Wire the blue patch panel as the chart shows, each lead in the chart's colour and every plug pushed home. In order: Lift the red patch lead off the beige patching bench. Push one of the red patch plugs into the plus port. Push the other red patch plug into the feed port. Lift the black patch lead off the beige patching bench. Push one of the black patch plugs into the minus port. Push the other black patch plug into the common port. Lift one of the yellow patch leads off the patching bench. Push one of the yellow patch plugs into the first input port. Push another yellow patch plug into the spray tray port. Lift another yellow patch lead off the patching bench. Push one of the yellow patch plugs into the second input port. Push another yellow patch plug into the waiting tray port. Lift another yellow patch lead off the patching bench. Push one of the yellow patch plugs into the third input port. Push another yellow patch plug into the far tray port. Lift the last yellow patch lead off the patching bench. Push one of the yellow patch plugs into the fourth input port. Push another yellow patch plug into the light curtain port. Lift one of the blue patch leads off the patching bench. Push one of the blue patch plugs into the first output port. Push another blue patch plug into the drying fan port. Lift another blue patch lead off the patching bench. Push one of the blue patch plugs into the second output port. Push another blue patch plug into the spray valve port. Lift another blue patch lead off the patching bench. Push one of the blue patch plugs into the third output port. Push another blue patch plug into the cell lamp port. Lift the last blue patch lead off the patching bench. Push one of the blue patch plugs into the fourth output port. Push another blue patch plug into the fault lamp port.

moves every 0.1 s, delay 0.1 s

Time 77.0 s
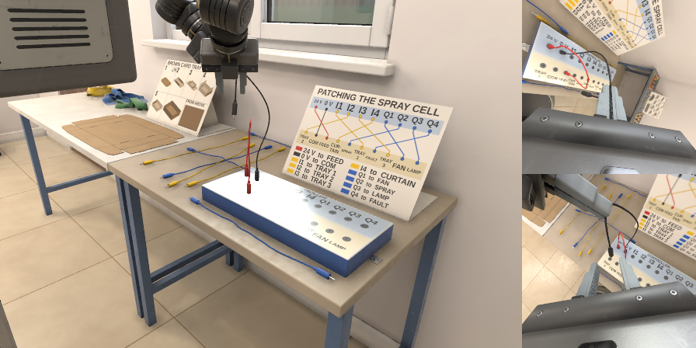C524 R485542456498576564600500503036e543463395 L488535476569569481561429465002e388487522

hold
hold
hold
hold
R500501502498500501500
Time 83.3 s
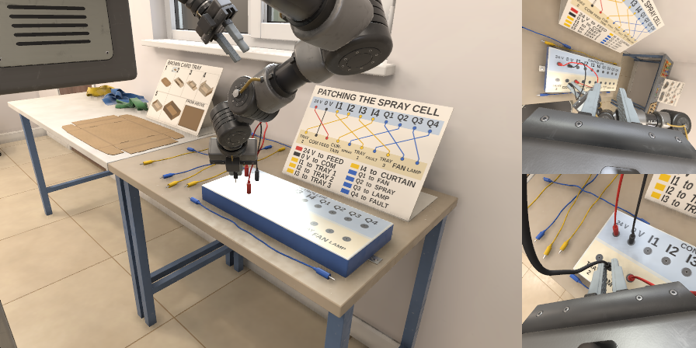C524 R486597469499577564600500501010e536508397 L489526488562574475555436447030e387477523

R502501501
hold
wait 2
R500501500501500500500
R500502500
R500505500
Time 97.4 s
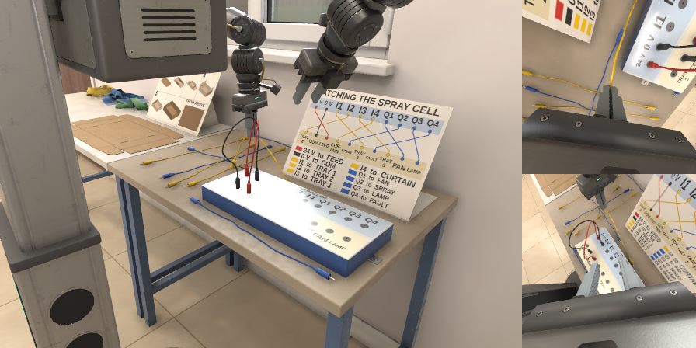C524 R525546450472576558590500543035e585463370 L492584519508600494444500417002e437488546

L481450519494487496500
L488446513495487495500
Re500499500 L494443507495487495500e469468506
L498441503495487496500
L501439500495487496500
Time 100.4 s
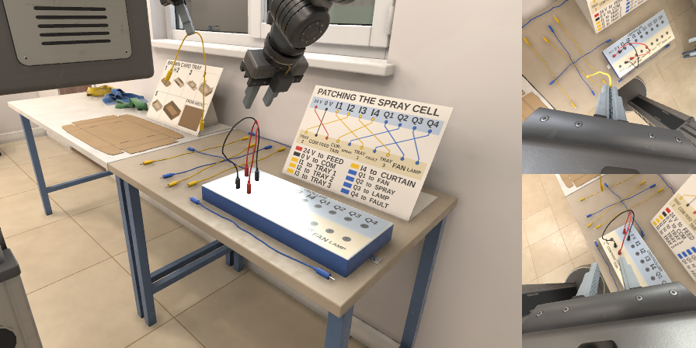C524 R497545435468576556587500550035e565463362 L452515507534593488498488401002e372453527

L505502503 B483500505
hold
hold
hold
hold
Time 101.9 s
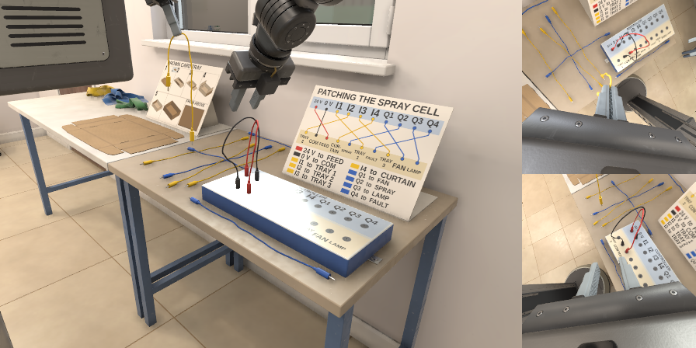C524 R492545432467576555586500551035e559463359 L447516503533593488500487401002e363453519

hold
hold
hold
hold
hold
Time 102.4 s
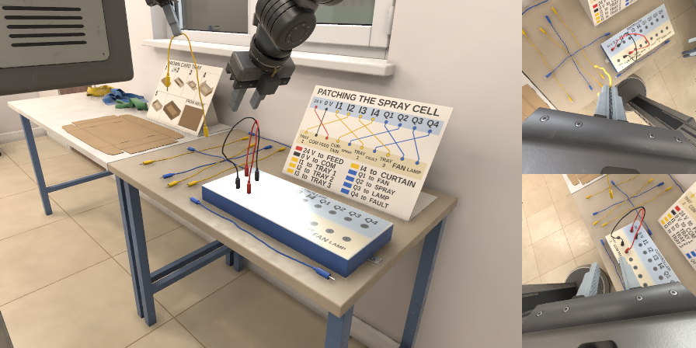C524 R492545432467576555586500551035e559463359 L447516503533593488500487401002e363453519

hold
hold
hold
hold
hold
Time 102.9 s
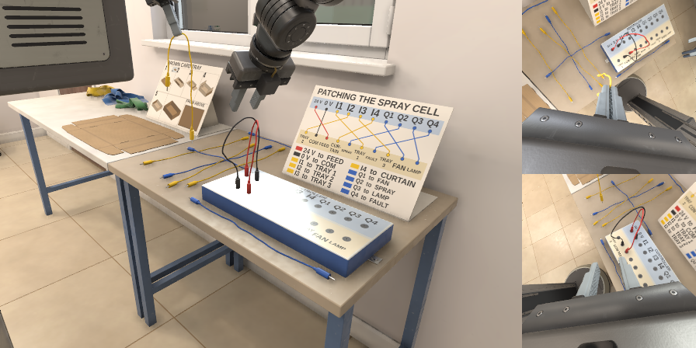C524 R492545432467577555586500551035e559463359 L447516503533593488500487401002e363453519

hold
hold
hold
hold
hold
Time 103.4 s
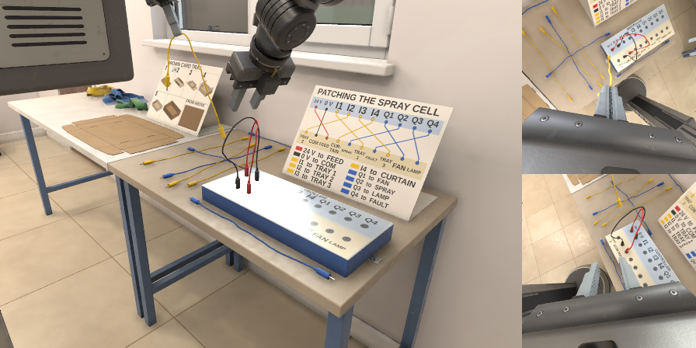C524 R493546432467577555586500551035e559463359 L447516503533593488500487401002e363453519

hold
hold
hold
hold
hold
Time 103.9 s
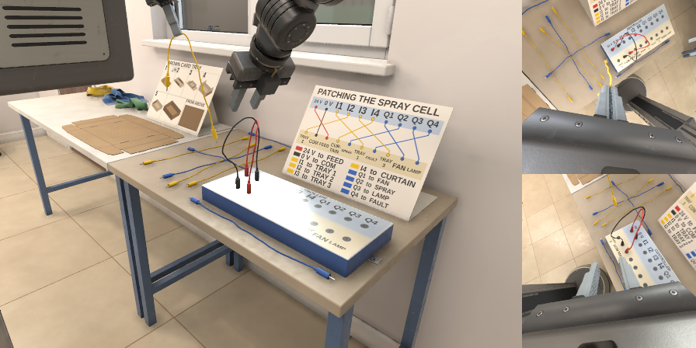C524 R493546432467577555586500551035e559463359 L447516503533593488500487401002e363453519

hold
hold
hold
hold
hold
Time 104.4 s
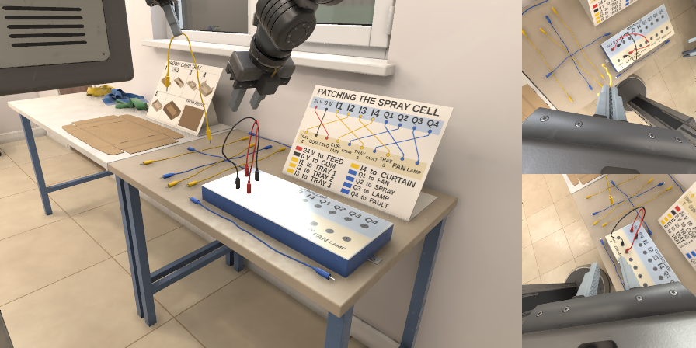C524 R493546432467577555586500551035e559463359 L447516503533593488500487401002e363453519

hold
hold
hold
hold
hold
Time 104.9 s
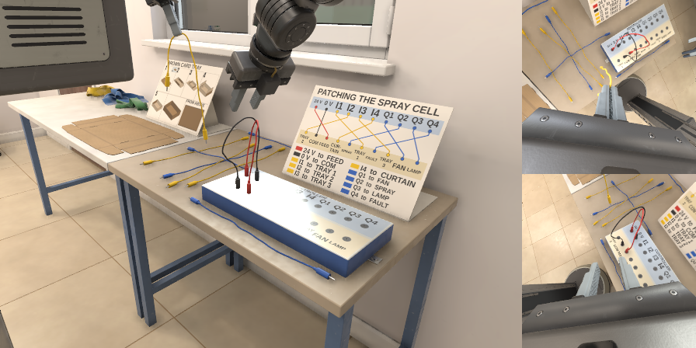C524 R493546432467577555586500551035e559463359 L447516503533593488500487401002e363453519

hold
hold
hold
hold
hold
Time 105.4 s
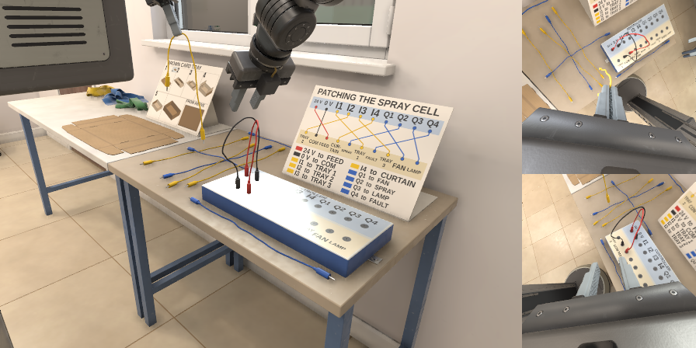C524 R493546432467577555586500551035e559463359 L447516503533593488500487401002e363453519

hold
hold
hold
hold
hold
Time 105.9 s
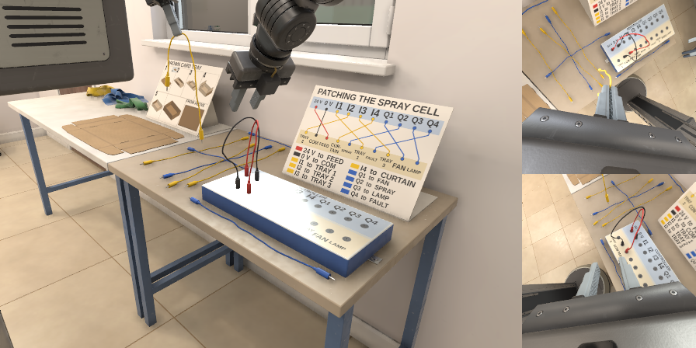C524 R493546432467577555586500551035e559463359 L447516503533593488500487401002e363453519

hold
hold
hold
hold
hold
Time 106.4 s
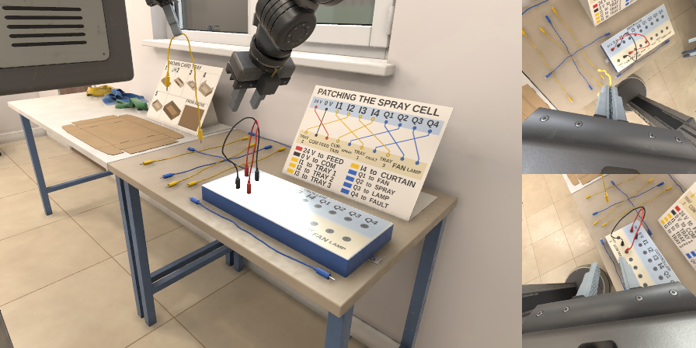C524 R493546432467577555586500551035e559463359 L447516503533593488500487401002e363453519

hold
hold
hold
R504500504500499500500 L504499500499498499500
R510500509500498500500 L510497499498495499500
R519501516500496500500 L518495499496492498500
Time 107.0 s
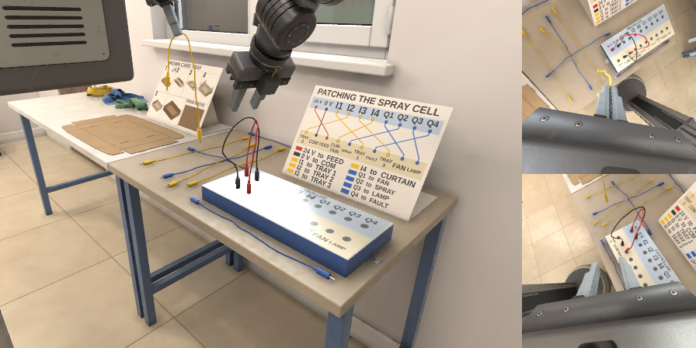C524 R493546433467577555586500552035e559463359 L447516503534593488501487401002e363453520

R527501522500494500500 L526494498495489497500
R534501529500492500500e499498504 L533493498494485496500
R539501534500490500500e497498511 L538491498493483495500
R540502535500490500500e496500516 L539490499492482495500
R539504535500490500500e494502522 L539490499492482494500
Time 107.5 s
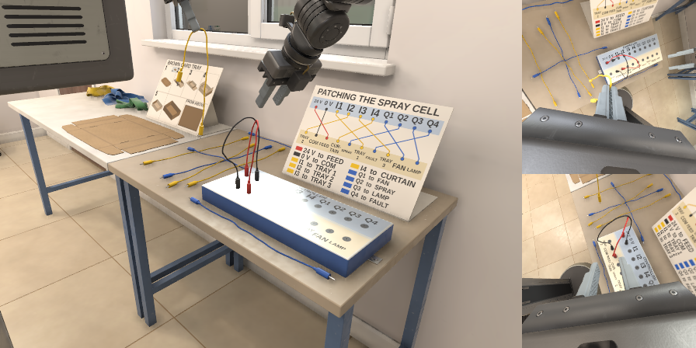C524 R507546445460577551579500561035e559463360 L461512503542590487521477405002e372453520

R536509534501490500500 L539490498493481494500
R532516532500489499500 L539491497493482495500
R523526527500489499500 L539492496492482495500
R513534523500490500500 L539493496492482494500
R500543518500492500500 L536495495492482494500
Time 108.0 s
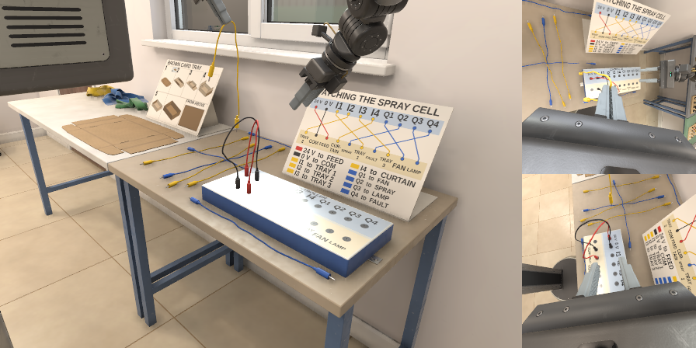C524 R524552462451577542566500576035e555468375 L481508501553584490547462420002e385454520

R490546516500493499500 L535497492492481495500
R484544513501495499500 L533499489493481495500
R483536511501497500500e485525521 L532502486493482495500e527502494
R486526508e489518516 L529506482492482495500
R490515506 L527508479492482495500
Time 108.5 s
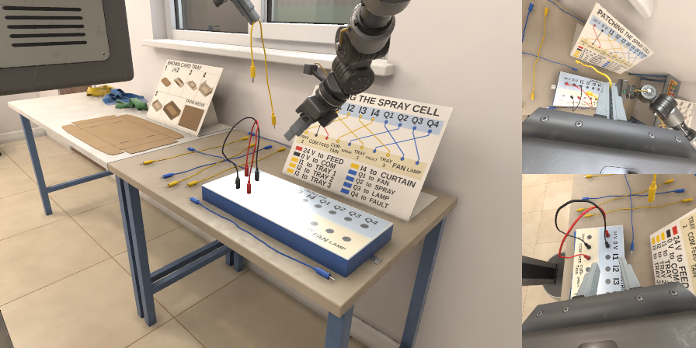C524 R519575470446576536556500583035e546485391 L501507496563578499566446448002e401456517

R495508503 L523511476493482494500
L519513474493482494500
L514514471492482495500
L510515469492482495500
L506515468493484495500
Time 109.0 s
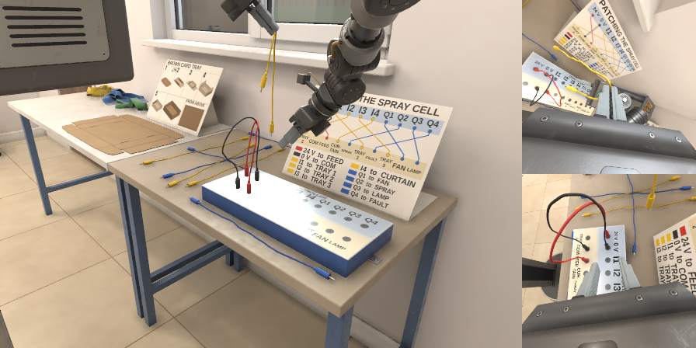C524 R517578471447576536556500583035e545487392 L510513485568573509572435476002e413460514

L502516468494486496500
L500515471495489497500
L498513476497492498500
L498510483498495499500
L498507490
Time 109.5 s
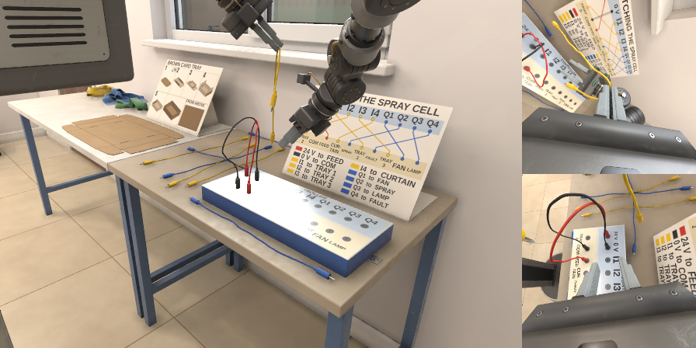C524 R517578471447576536556500583035e545487392 L512521470570569517571429498002e427463506

hold
L499501499
hold
hold
hold
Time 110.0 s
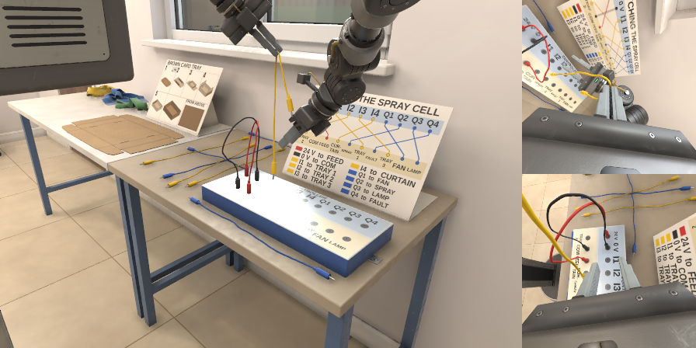C524 R517578471447576536556500583035e545487392 L511522468570569518570429501002e429463505

hold
hold
hold
hold
hold
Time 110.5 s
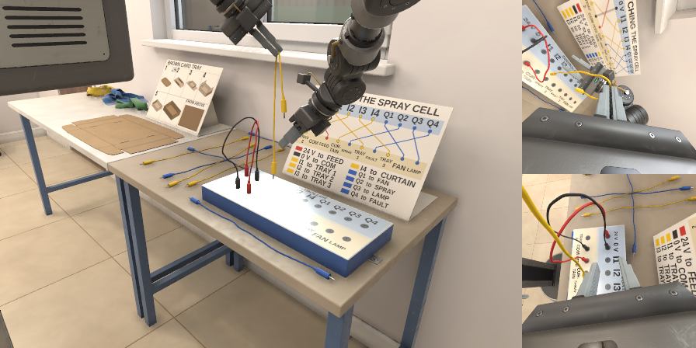C524 R517578471447576536556500583035e545487392 L511522468570569518570429500002e429463505

hold
hold
hold
hold
hold
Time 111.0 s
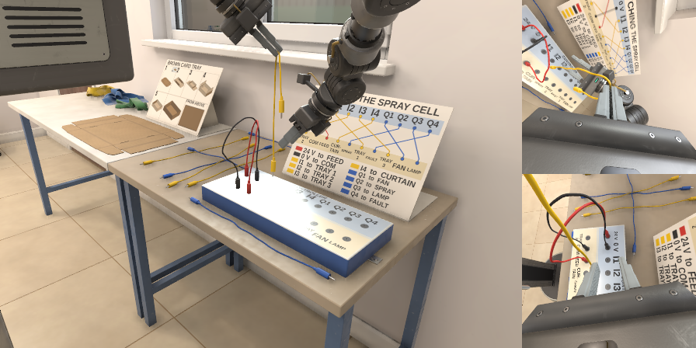C524 R517578471447576536556500583035e545487392 L511522468570569518570429500002e429463505

hold
hold
hold
hold
hold
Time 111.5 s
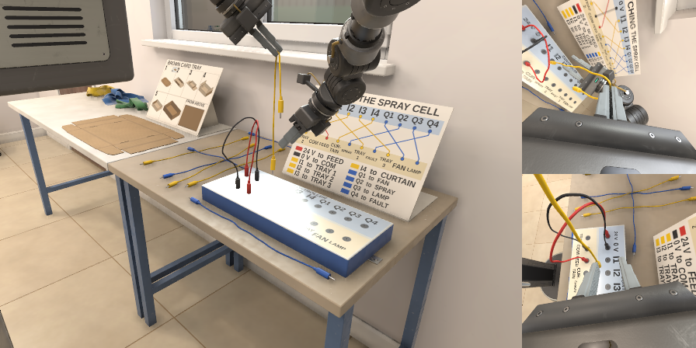C524 R517578471447576536556500583035e545487392 L511522468570569518570429500002e429463505

hold
hold
hold
hold
hold
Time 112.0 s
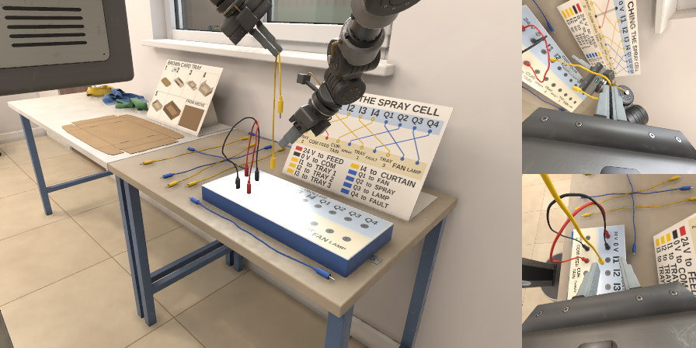C524 R517578471447576536556500583035e545487392 L511522468570569518570429500002e429463505

hold
hold
hold
hold
hold
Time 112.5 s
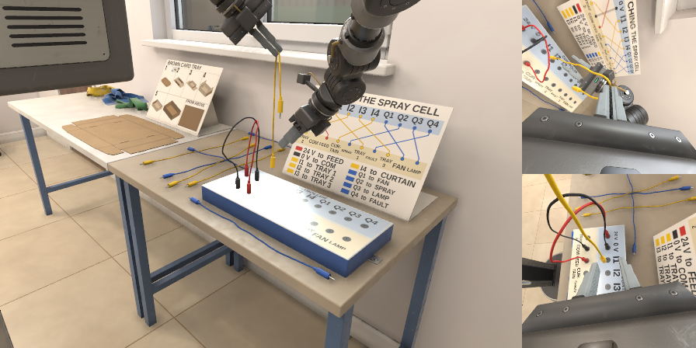C524 R517578471447576536556500583035e545487392 L511522468570569518570429500002e429463505

hold
hold
hold
hold
hold
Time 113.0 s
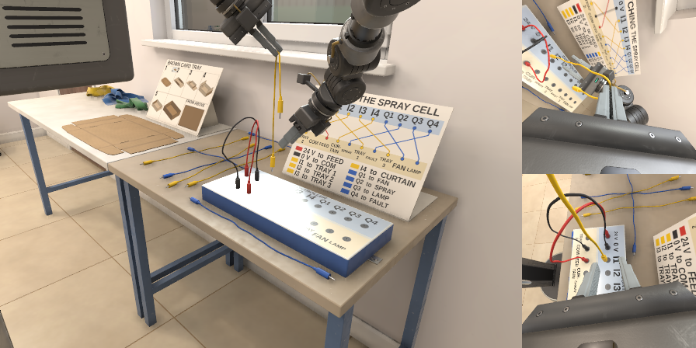C524 R517578471447576536556500583035e545487392 L511522468570569518570429500002e429463505

hold
hold
hold
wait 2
R498503499499500500500
R496506499499500501500
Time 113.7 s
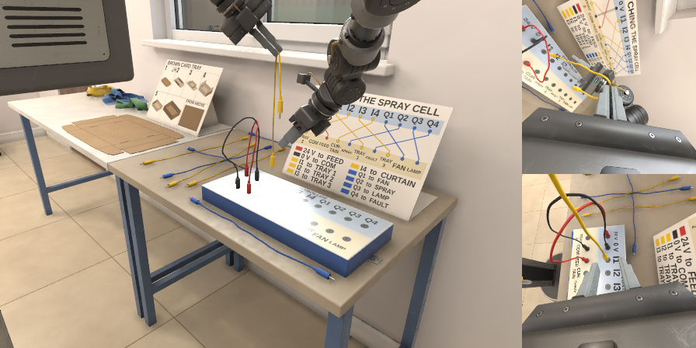C524 R517578471447576536556500583035e545487392 L511522468570569518570429500002e429463505

R494511499498500502500
R492515500498500503500
R489518501
R487519503499500502500
R487517505
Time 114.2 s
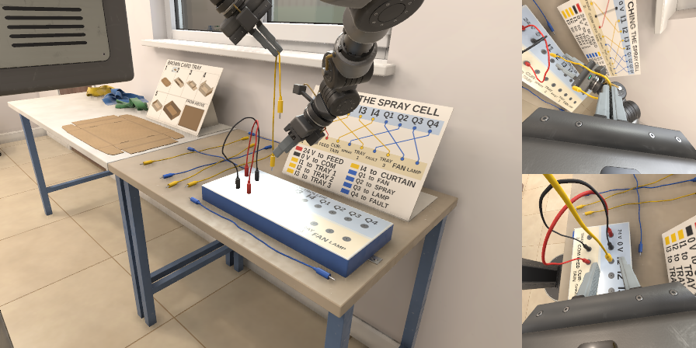C524 R513586471444575534556505583035e542494394 L511522468570569518571429500002e429463505

R489515505
R492510504
R495506503
hold
hold
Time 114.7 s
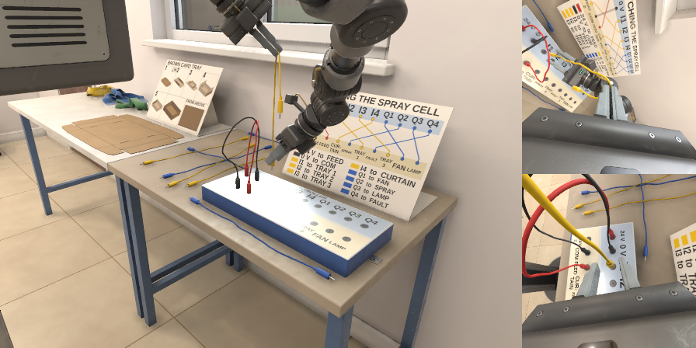C524 R509591473443575534556505583035e538498397 L511522468570569518570429500002e429463505

R500500500
hold
hold
R500500500500500500465
hold
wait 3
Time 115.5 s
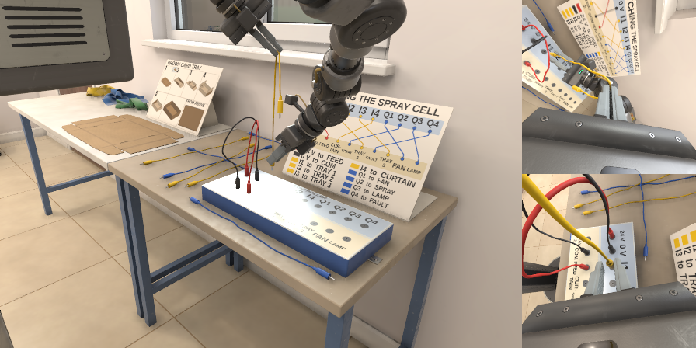C524 R509591473443575534556505583012e538498397 L511522468570569518570429500002e429463505

hold
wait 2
R498502500500500499500 L498503500
R497506500500500498500 L497507500
R495511501500500497500 L494512500
R495514501501500496500 L492516501e498509503
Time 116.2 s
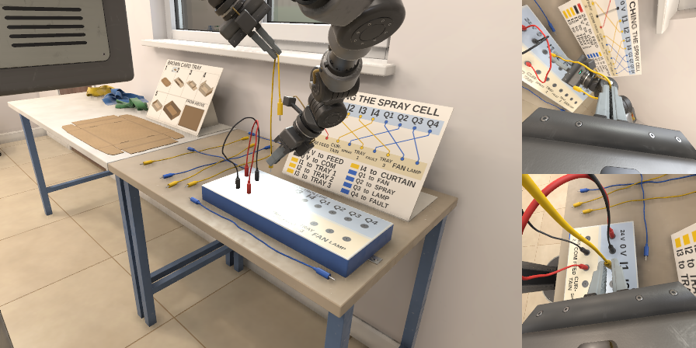C524 R508592473445576534556504583011e538499397 L510524468570569518570429500002e429464505

R496517501 L489521502e495511505
R497518500500500498500 L488523502e495515506
R498517500 L488525501e494521507
R499513501500500499500 L488525502
R500512500 L489523501
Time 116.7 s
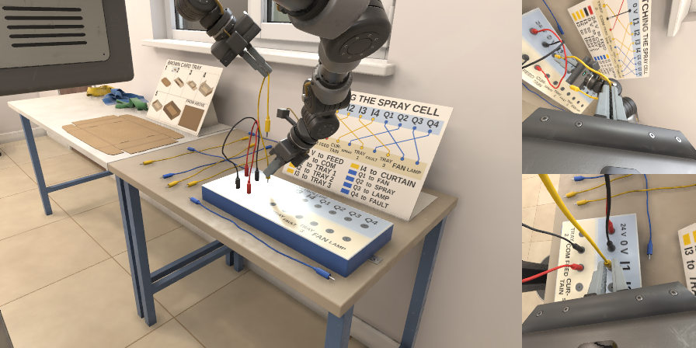C524 R507601474447578534556502583011e534504399 L505535468570569518571429500002e426471507

R500511500 L490519501
R500510499 L493514501
R500510499 L496510501
R500509499
R500509499 L500502500
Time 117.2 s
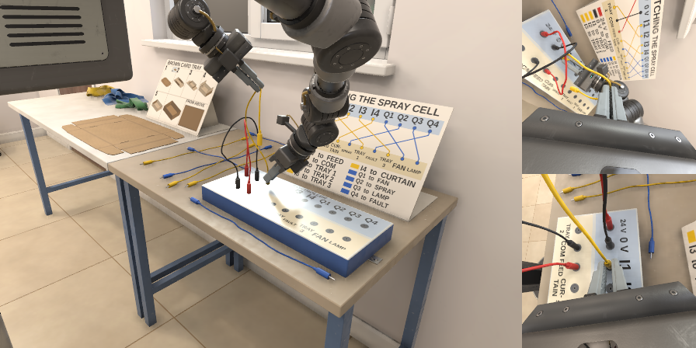C524 R507605474447578535556501583011e532508400 L501543469570569518570429500002e423480510

hold
hold
hold
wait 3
L502501502
hold
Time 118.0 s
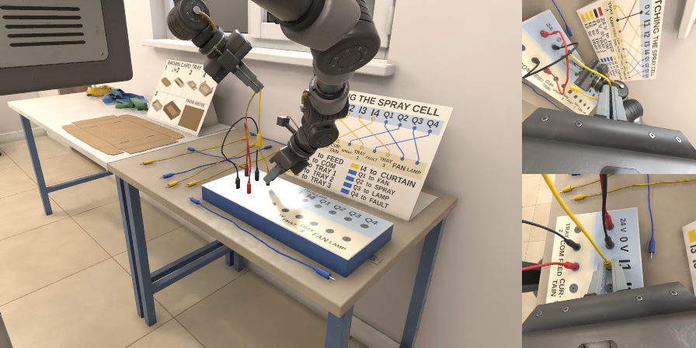C524 R507605474447577535556501583011e532509400 L501543469570569518570429500002e423480510

hold
hold
R500504499
R500502499499500499515
hold
hold
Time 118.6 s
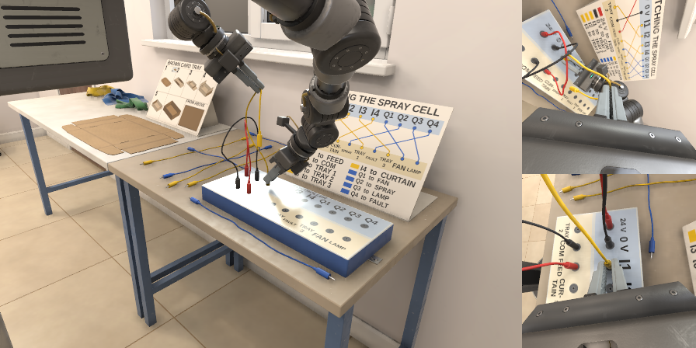C524 R507605474447578535556501583011e532509400 L501544469570569518570429500002e423480510

L500499500
hold
hold
R500499500
hold
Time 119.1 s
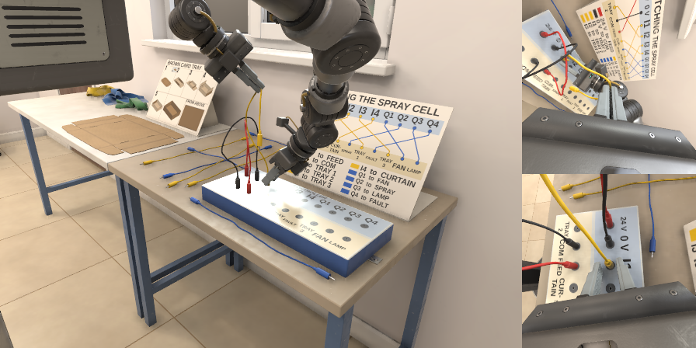C524 R507606474448578534556501583026e532509400 L501543469570569518570429500002e423480510

hold
hold
R502496498
R505492496500500500504
R511484493
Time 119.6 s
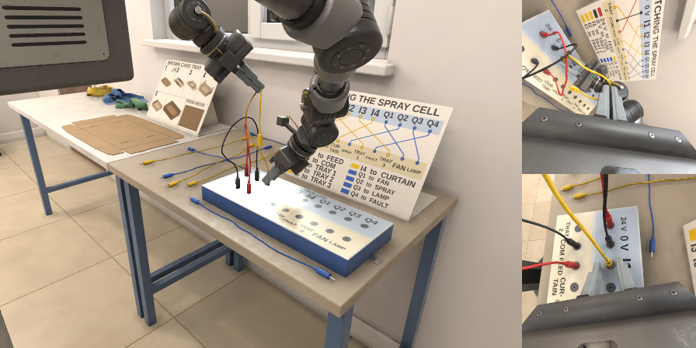C524 R508604473448578534556501583026e533507399 L501543469570569518570429500002e423480510

R516477490
R522467486500501500500
R524461483500501500504
R526456483500503500500
R525453484500505501500
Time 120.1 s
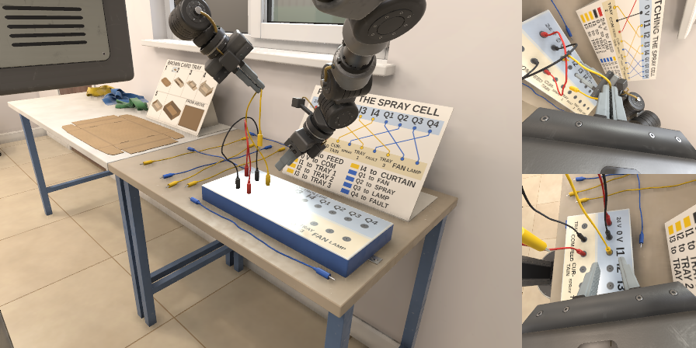C524 R517590467449578535557501582034e543496392 L502543469570569518570429500002e423480510

R522451486500508501500
R518450489500512500500
R512454490500516500500
R506460490500518500505
R499468488501519500500
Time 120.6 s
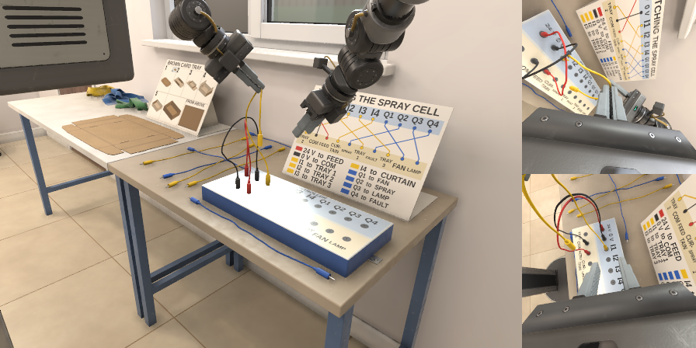C524 R526566461457578545573501568034e555480376 L502543469570569518570429500002e423480510

R493476487501519500500
R487487483501519501497e507493476 Le500501500
R482493481500520501500e505497481
R479500479500520500500e504503488
R476502479500520500500e503507493
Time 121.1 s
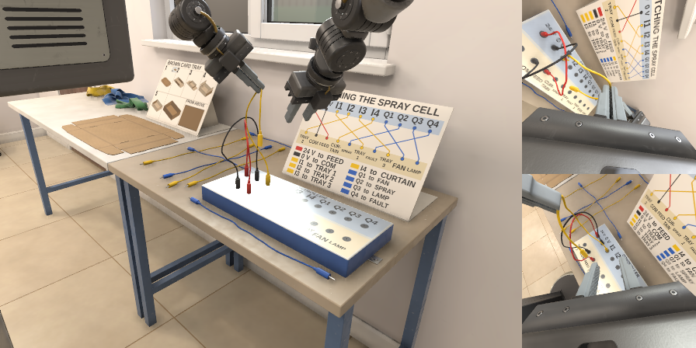C524 R521557453475578558592500539036e560474362 L502544469570569518570429500002e423481510

R475504482501519500500e501507502
R475505485501519500500
R475504492501520500500
R475504498500520500500
R477502505500517500500
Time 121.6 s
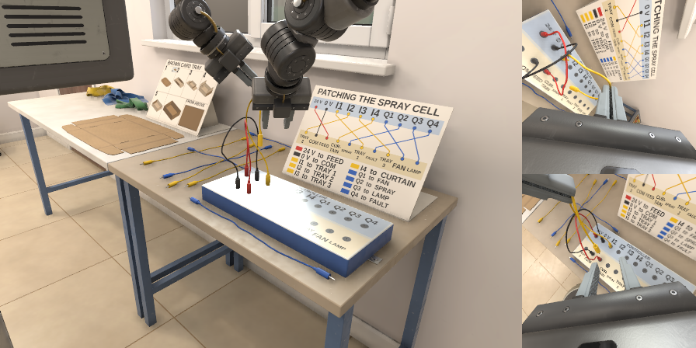C524 R507559445499577564600500501036e557478369 L502543469570569518571429500002e423481510

R481501509500515500500
R487501509500511499500e476486547
R491500507500507499500e480488535
R496500504500504500500e489494518
R499500501e496498506
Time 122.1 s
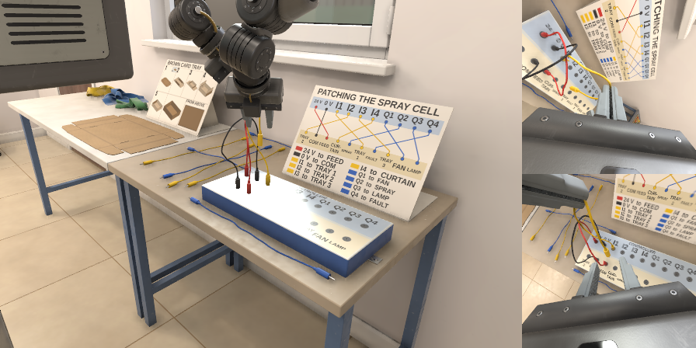C524 R500559449510577563599500484036e548473388 L501544469570569518570429500002e423481510

Re498498500
hold
hold
R500501503498500500500
R500504506496500500500
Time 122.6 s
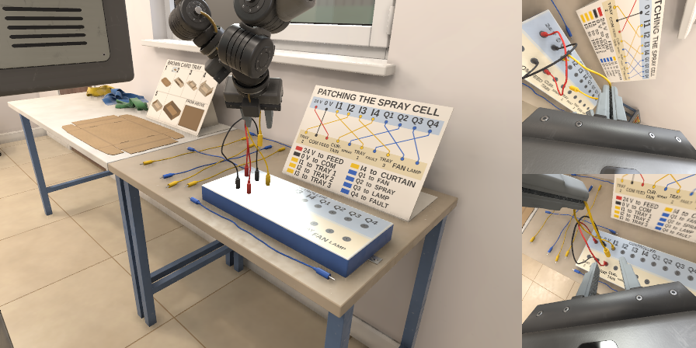C524 R501560449510577563599500484036e547473389 L501543469570569518570429500002e423481510

R500508510493500500500
R499512513491500500500
R500516516491500500500
R501519517493500500500
R501519514496500500500
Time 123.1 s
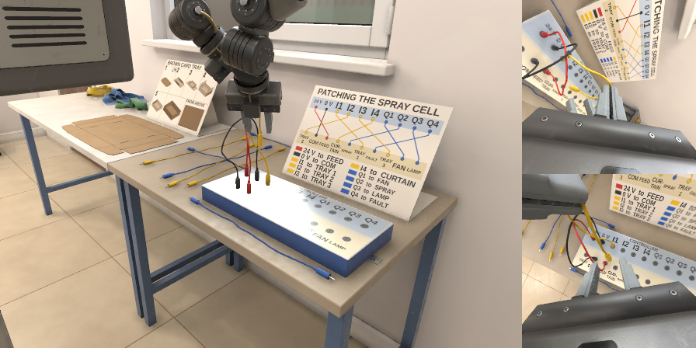C524 R501565455510584553599498484036e543472395 L501543469570569518570429500002e423481510

R502517510498500500500
R502513507e497509504
R501508505e498505503
Re500502502
hold
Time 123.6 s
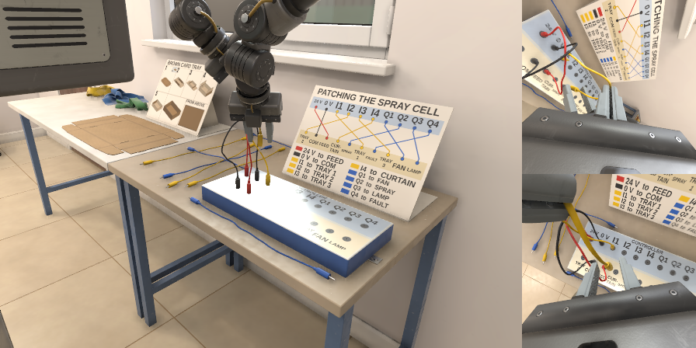C524 R501572460510586550599498484036e541477398 L502543469570569518570429500002e423481510

hold
hold
hold
R500500500500500500464
hold
hold
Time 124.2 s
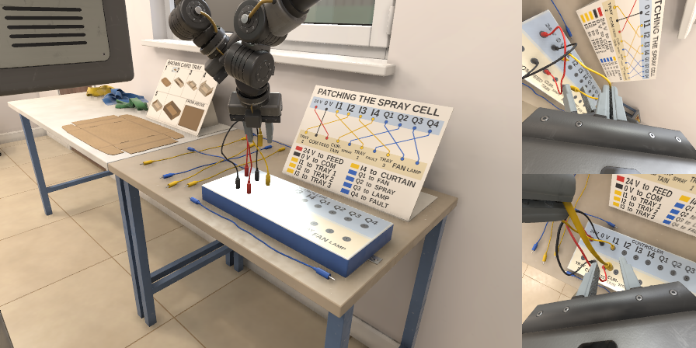C524 R501572460510586550599498484036e541478398 L502543469570569518570429500002e423481510

hold
hold
hold
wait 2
L500500500500499500528
hold
